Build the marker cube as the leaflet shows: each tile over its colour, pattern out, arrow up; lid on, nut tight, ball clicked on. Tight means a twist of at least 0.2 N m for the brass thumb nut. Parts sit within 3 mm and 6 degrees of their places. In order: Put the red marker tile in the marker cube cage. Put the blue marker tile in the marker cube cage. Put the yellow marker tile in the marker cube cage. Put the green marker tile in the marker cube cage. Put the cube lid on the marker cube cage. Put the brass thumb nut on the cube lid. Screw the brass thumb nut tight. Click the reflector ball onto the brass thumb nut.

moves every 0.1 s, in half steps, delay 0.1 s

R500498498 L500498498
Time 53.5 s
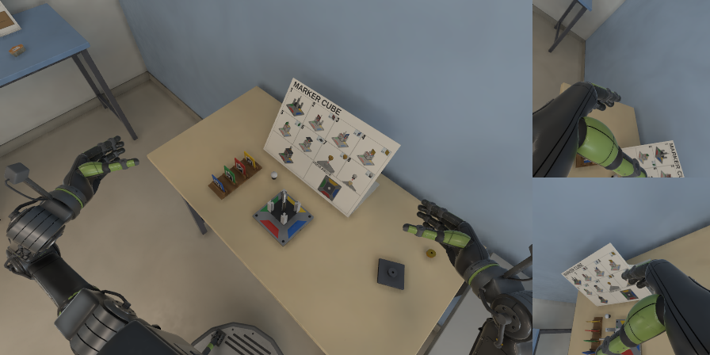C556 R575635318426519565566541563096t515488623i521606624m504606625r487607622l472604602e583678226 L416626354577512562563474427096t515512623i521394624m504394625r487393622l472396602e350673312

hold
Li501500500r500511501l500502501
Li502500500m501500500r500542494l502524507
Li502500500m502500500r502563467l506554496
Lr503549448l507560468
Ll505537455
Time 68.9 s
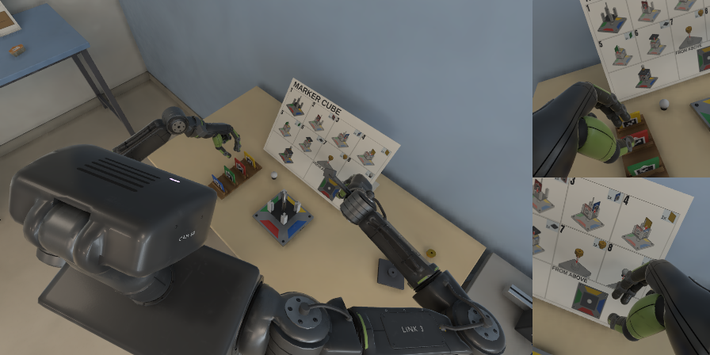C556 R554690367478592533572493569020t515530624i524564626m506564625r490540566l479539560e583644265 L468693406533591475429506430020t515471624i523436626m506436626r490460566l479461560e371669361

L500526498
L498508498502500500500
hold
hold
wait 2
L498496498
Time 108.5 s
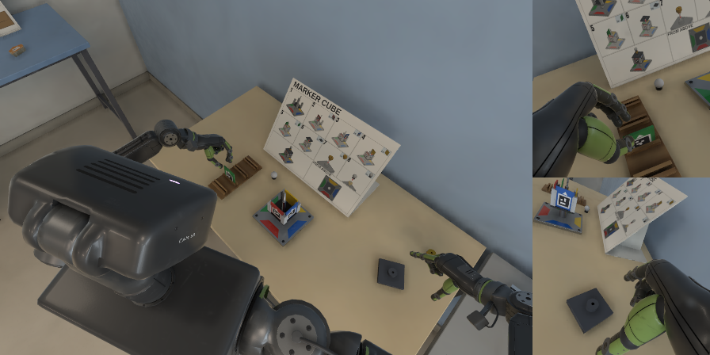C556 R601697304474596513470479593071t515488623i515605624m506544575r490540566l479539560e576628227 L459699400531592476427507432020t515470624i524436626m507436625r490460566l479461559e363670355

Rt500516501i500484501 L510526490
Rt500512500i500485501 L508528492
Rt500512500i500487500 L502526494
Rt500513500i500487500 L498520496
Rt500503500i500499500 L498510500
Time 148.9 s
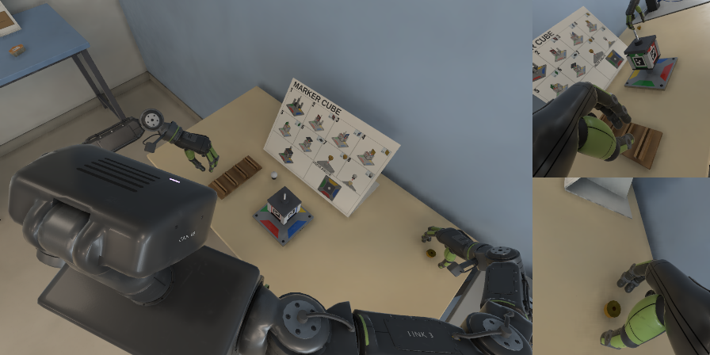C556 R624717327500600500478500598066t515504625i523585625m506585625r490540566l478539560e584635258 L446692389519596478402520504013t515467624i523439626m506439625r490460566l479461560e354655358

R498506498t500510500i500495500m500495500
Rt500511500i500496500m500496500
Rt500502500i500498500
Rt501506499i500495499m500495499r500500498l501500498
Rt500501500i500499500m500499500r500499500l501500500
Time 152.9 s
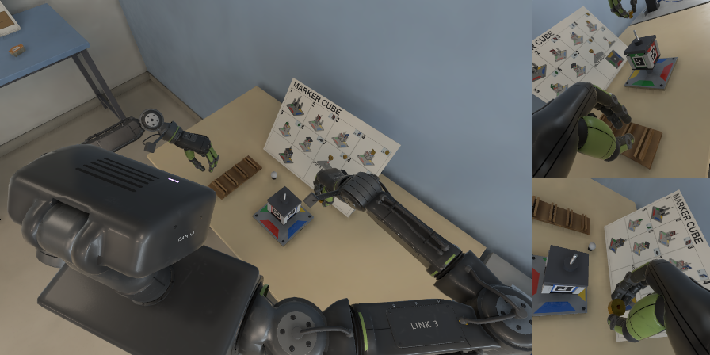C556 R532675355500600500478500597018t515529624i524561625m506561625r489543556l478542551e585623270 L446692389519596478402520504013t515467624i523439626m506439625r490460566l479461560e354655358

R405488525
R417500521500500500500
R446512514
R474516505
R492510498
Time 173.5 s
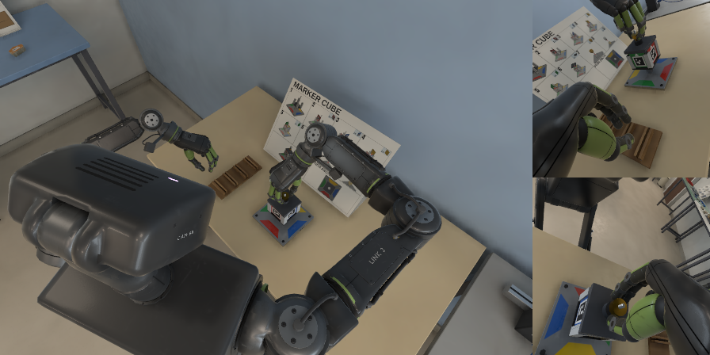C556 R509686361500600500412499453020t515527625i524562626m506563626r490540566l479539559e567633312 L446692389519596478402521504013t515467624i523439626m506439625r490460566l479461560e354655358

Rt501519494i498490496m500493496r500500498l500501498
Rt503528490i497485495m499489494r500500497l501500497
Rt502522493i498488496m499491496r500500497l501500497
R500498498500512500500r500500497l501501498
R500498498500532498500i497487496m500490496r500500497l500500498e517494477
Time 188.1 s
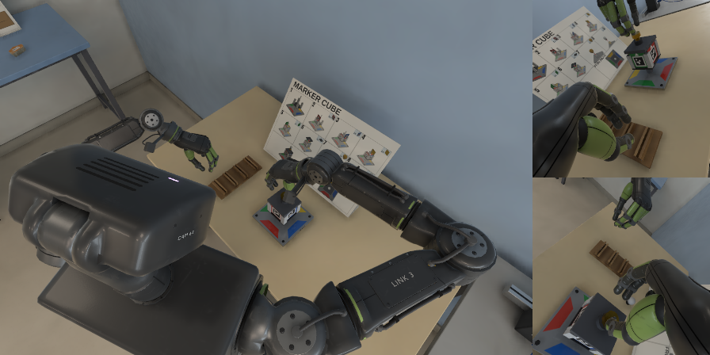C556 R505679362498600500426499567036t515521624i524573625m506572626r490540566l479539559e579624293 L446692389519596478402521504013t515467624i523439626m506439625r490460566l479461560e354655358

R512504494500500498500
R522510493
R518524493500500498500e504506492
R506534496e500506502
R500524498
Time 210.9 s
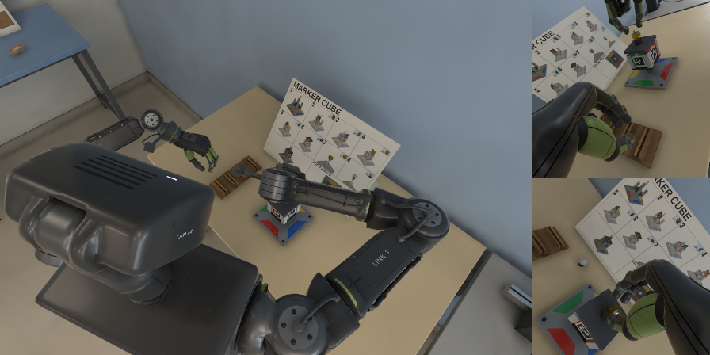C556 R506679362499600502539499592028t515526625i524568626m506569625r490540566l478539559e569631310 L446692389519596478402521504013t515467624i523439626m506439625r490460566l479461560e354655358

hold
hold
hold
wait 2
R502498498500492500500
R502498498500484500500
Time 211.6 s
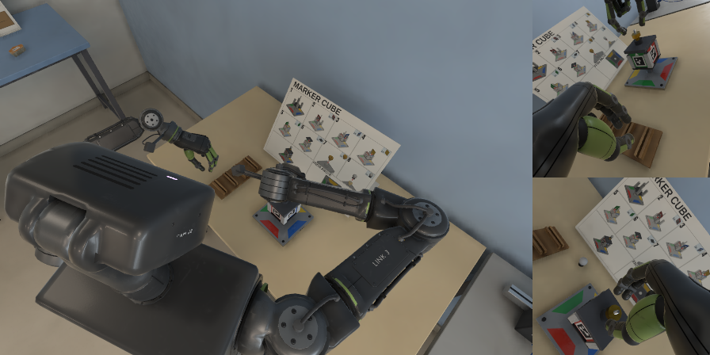C556 R506679362499600501538499592036t515521625i524572626m506573626r490540566l478539559e569631310 L446692389519596478402521504013t515467624i523439626m506439625r490460566l479461560e354655358

R502498496500474500500
R502500496500466502500
R504500496500462502500
R504500496500462500500
R504500496500462500500
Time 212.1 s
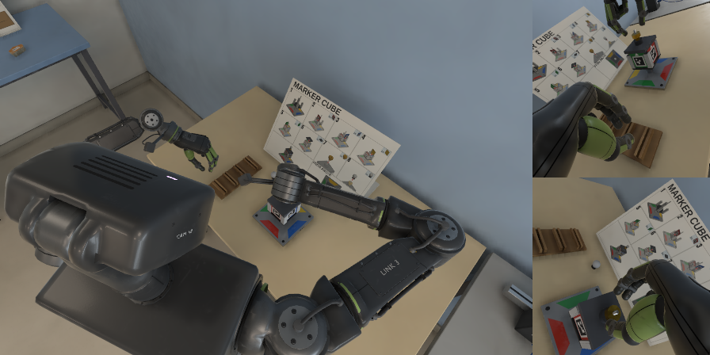C556 R507679362499600501511499599036t515521625i524572626m506573626r490540566l478539559e574631303 L446692389519596478402521504013t515467624i523439626m506439625r490460566l479461560e354655358

R502500496500462502500e515490470
R502500498500462502500
R504500498500462502500 L500498498
R504500496502462500500
R504500496502462500500
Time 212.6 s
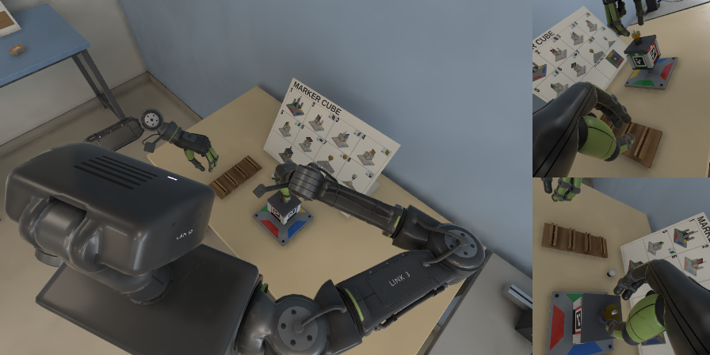C556 R507680361499600500475500597036t515521625i524572626m506573626r490540566l478539559e578629295 L446692389519596478402521504013t515467624i523439626m506439625r490460566l479461560e354655358

R504500498500462500500
R502500498500462502500
R502500496500462500500
R502500496500464500500
R502506496500470500500
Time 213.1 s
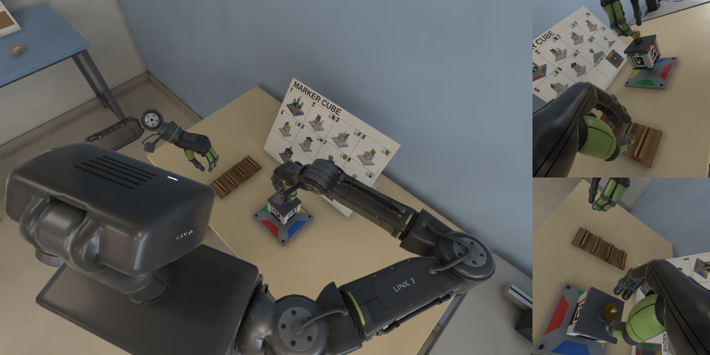C556 R508680361500600500443500582036t515521625i524572626m506573626r490540566l478539559e580628291 L446692389519596478402521504013t515467624i523439626m506439625r490460566l479461560e354655358

R502514498500476500500
R502524496500486500500e498508502
R500526496e498504504
R500518498e500502502
Re500508500
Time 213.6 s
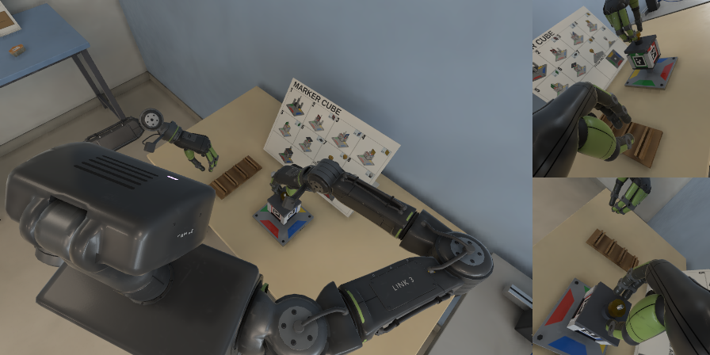C556 R508686361500600500432500573036t515521625i524572626m506573626r490540566l478539559e580629291 L446693389519596478402520504013t515467624i523439626m506439625r490460566l479461560e354655358

hold
hold
Rt500507500i500494500m500494500
hold
Rt500507500i500493500m500494500
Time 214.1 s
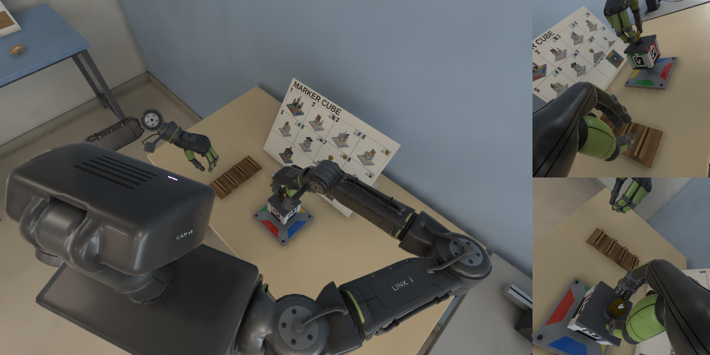C556 R508686361500600500432500573030t515524625i524569626m506569626r490540566l478539559e580630291 L446692389519596478402521504013t515467624i523439626m506439625r490460566l479461560e354655358

Rt500506500i500493500m500494500
Rt500501500i500493500m500494500
Rm500494499
Rt501509497i499495498m500497498
Rt502523493i498491496m500492496r500500498l501501498
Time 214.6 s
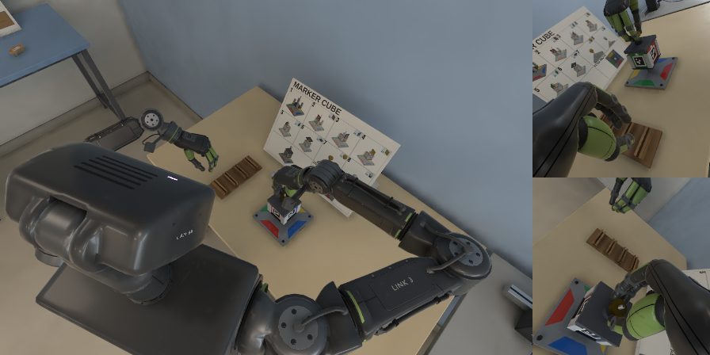C556 R508686361500600500432500573020t515527625i524562626m506563626r490540566l478539559e580630291 L446692389519596478402521504013t515467624i523439626m506439625r490460566l479461560e354655358

Rt504533487i498486494m499487494r500500497
Rt504534486i497484494m499486493l501500497
R500496498500504500500i497484494m499485493r500500497l500500498
R500498498500524500500r500500497l500500498
R500498498500540500500r500500497l500500498
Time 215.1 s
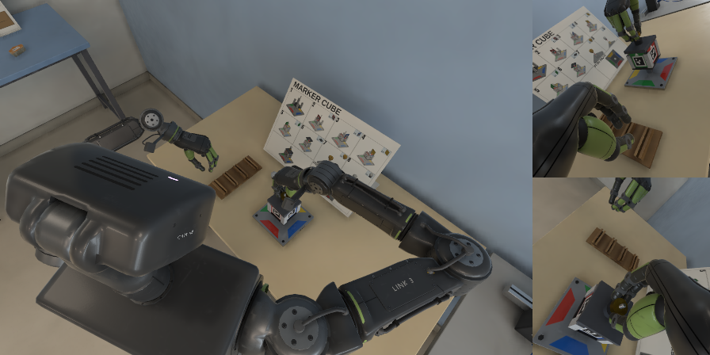C556 R509686361500600499434500575016t514531624i524561625m505562625r490540562l479540556e580630291 L446692389519596478402520504013t515467624i523439626m506439625r490460566l479461560e354655358

R500496500502532500500i497484494r500500497l501501498
hold
Rt510532486r500501497l500501498
hold
R502496500500502498500
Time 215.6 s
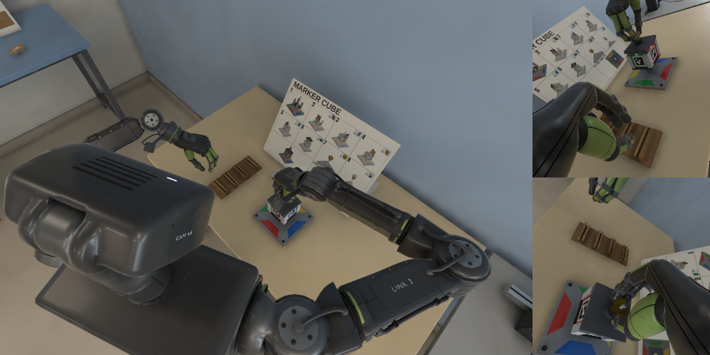C556 R508686361499600500449500586015t510531624i524560625m505563625r491541558l479541553e580631290 L446692389519596478402521504013t515467624i523439626m506439625r490460566l479461560e354655358

R502496500500518498500t511532486r499501499l500501498
R502496500500532500500
R502496500500524500500
Rt513532486r500502499
hold
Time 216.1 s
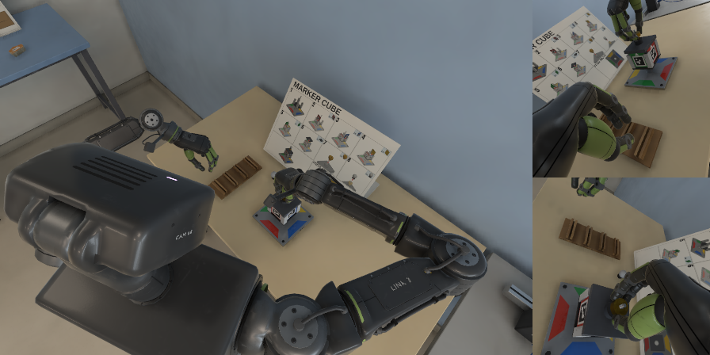C556 R508686361499600500462500592015t509531624i525560625m506563625r490542556l478542551e579632291 L446692389519596478402521504013t515467624i523439626m506439625r490460566l479461560e354655358

Rt515533486i496484493
R502496500502504500500
R502498500500520500500
R500498498500532498500e494500516
R500496498500524498500
R500496498500510500500t516533485i497483493
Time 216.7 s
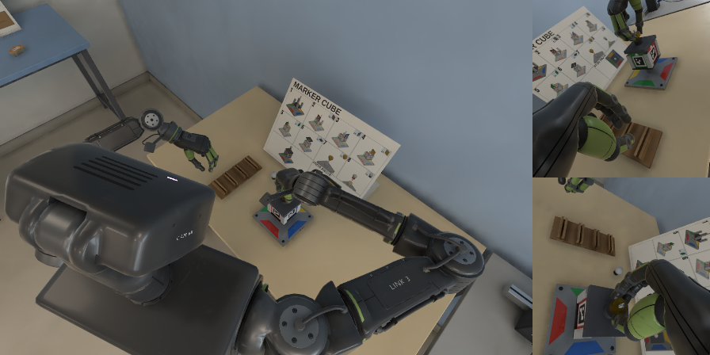C556 R508686361500600500473500596016t510531624i524560625m506563625r490543556l478542551e579632293 L446692389519596478402521504013t515467624i523439626m506439625r490460566l479461560e354655358

hold
hold
R504498500500518498500t505531487m500483492
R504498500500534498500
R504498498500526500500
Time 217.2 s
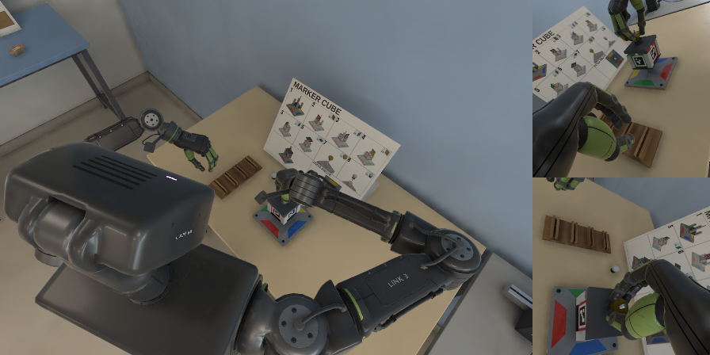C556 R508686361500600500481500598014t519532624i525559625m506563625r490543556l478542551e578633294 L446692389519596478402521504013t515467624i523439626m506439625r490460566l479461560e354655358

R504498498500512500500
Rt506532486i496487495
hold
R506498498500504500500
R506498498500518498500
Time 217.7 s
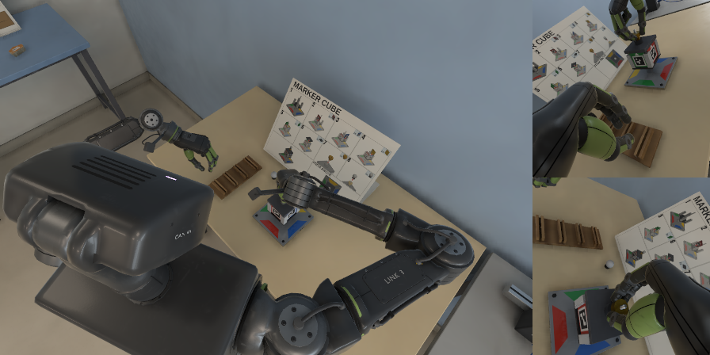C556 R508686361499600500493500600015t518531624i523558625m507564625r490543556l478542551e577634296 L446692389519596478402521504013t515467624i523439626m506439625r490460566l479461560e354655358

R506498498500532498500
R510498498500526498500t495521490i498487494m498481490
Rt493512494i499488495m498485493
hold
R510498488
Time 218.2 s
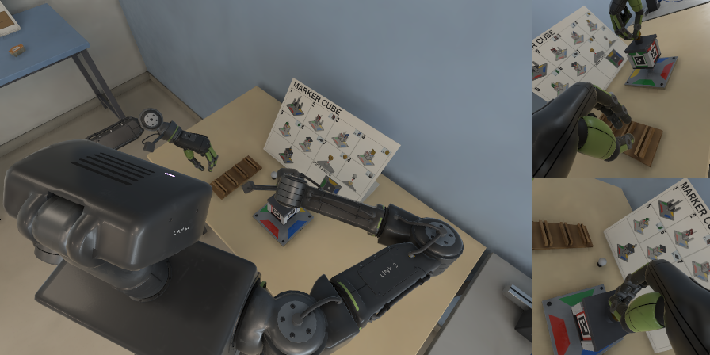C556 R507686362499600501508499600000t526550618i522555624m505560624r490543556l478542551e575635300 L446692390519596478402521504013t515467624i523439626m506439625r490460566l479461560e354655358

Rt492510496i498488496m500486494
Rt491503499i499491497m501489496
R508498490t490498502i499493498m501492497
R508490490t489495502i499495498m501493497
R508482488t488493503i499496498m500495498
R508474488t488492504i500497499m500495498
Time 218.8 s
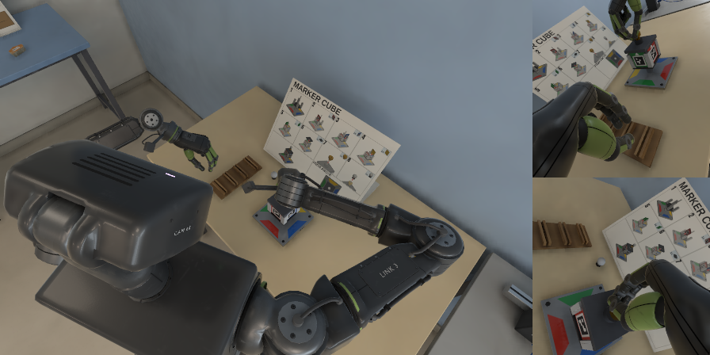C556 R508686362500600501509499600000t528550619i523557625m506561625r490543556l478542551e575635300 L446692389519596478402521504013t515467624i523439626m506439625r490460566l479461560e354655358

R508472490t488492504m500495498r500500501l500500501
R506474492t489494502r500499502l500499502
R502480496498498500500t496497501r500499502
R498488500r500499502l501499502
Rt499496502i500502501m500501501r500498505l501499504
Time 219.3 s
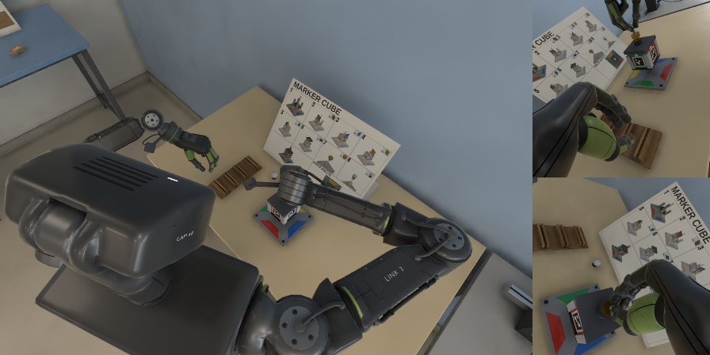C556 R509679360500600500509500600000t516540623i523554624m506557624r490542558l478541552e575632300 L446692389519596478402520504013t515467624i523439626m506439625r490460566l479461560e354655358

Rt499501501i500498501m500497501r500498508l501498507
Rt499503501
Rt500501500i500498500m500501500r500500502
Rt500484500i500516500m500516500r500500501
Rt500480500m500517500
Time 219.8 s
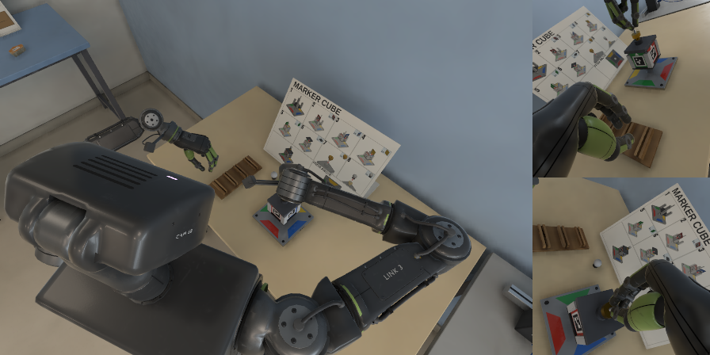C556 R508679361500600500508500600000t515540625i523553625m506555625r490540566l479539559e575631300 L446692389519596478402521504013t515467624i523439626m506439625r490460566l479461560e354655358

Ri500514500m500513500
Ri500508500
Ri500505500
hold
hold
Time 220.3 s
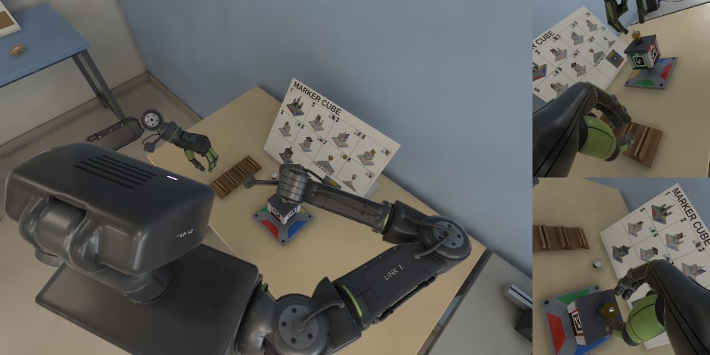C556 R508679361500600500508500600037t515521625i523572626m507573625r490540566l479539560e575631300 L446692389519596478402521504013t515467624i523439626m506439625r490460566l479461560e354655358

hold
hold
R500476498
R500458504500498498500
R495462534500492490500
R488482568499484482500
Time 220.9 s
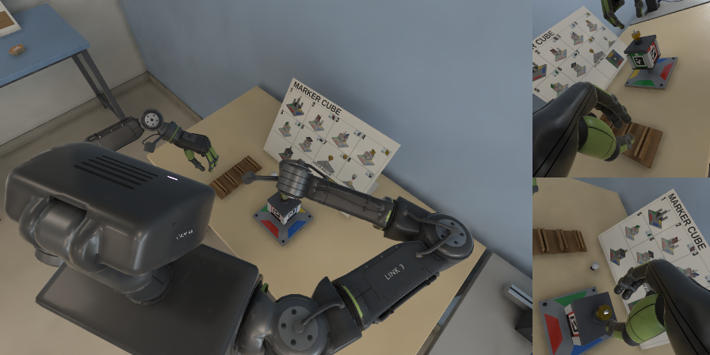C556 R508674362501600500507500600038t515520625i523573626m507573625r490540566l479539560e575629301 L446692389519596478402521504013t515467624i523439626m506439625r490460566l479461560e354655358

R483506589501480478500
R483528597501478476500e448498568
R485546591503478476500e446506562
R486558580505480478500
R490576566505482482500
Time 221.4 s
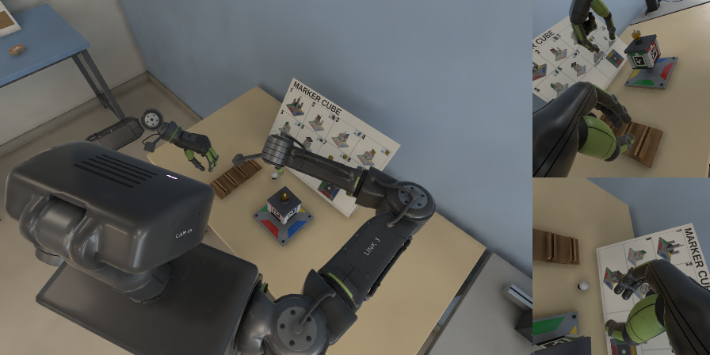C556 R505680386522597502488501599038t515520625i523573626m507573625r490540566l479539560e563627317 L446692389519596478402521504013t515467624i523439626m506439625r490460566l479461560e354655358

R494590552506486486500
R495594540504490490500
R495592530504492492500e467548517
R496574516504494494500e476534511
R500550504
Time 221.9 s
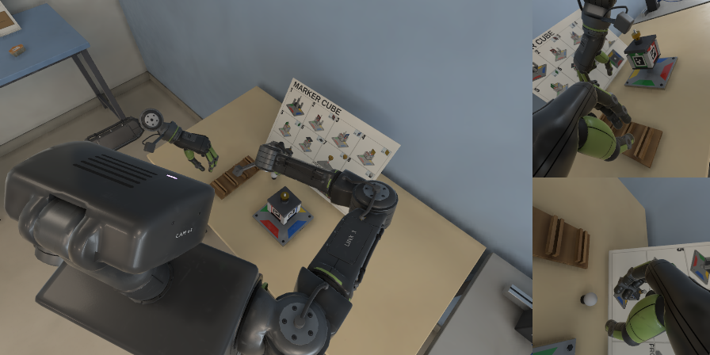C556 R503703399533594507478501598038t515520625i523573626m507573625r490540566l479539560e553638325 L446692389519596478402521504013t515467624i523439626m506439625r490460566l479461560e354655358

R502524498
hold
R502500498
hold
R500500498t500499500i500501500m500501500
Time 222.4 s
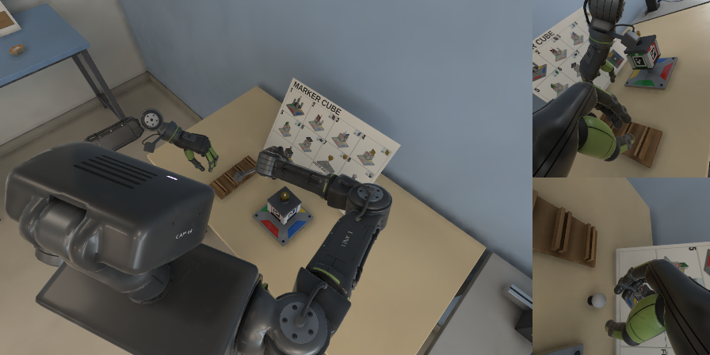C556 R503708400534594508478500597038t515520625i523573626m507573625r490540566l479539560e551642325 L446692389519596478402521504013t515467624i523439626m506439625r490460566l479461560e354655358

R494508502
R490520506
R488528508
R490532506
R496530502
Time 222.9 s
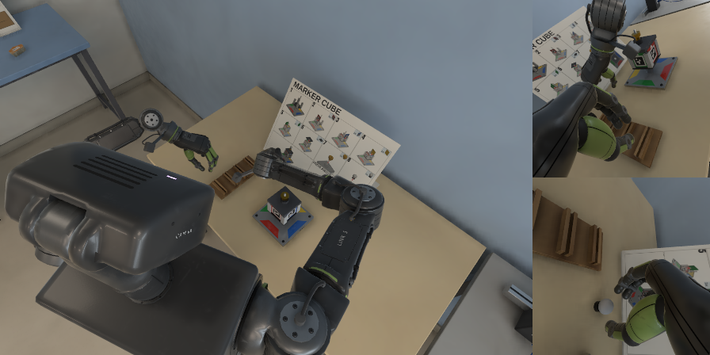C556 R501713402534594508478500597040t515519625i523574626m507574625r490540566l479539560e548645327 L446692389519596478402521504013t515467624i523439626m506439625r490460566l479461560e354655358

R500522498
hold
R500502496
hold
hold
Rt500506500i500494500m500495500
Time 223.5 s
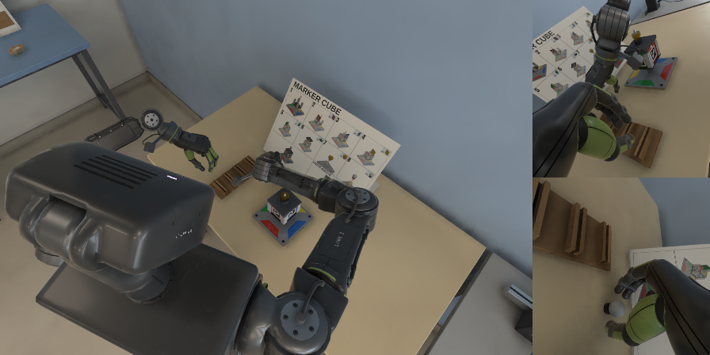C556 R501717402533594508478500597040t515519625i523574626m507574625r490540566l479539560e546648327 L446692389519596478402521504013t515467624i523439626m506439625r490460566l479461560e354655358

hold
Rt500506500i500494500m500495500
Rt500505500i500494500m500495500
Rt500505500i500494500m500495500
Rt500505500i500494500m500495500
